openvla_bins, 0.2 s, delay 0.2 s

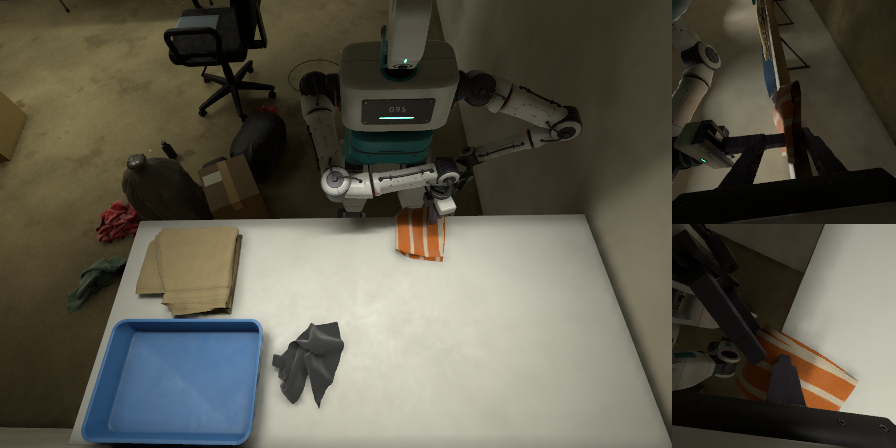R 324 -12 1165, 9 51 86, 22 83 -51, 0. L 336 -53 1195, -59 75 -30, 9 43 90, 68. Base. Camera 1869, -5 -48 -88

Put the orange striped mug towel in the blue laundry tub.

128 128 129 128 128 128 0 128 130 124 128 128 128 92 128 128 128
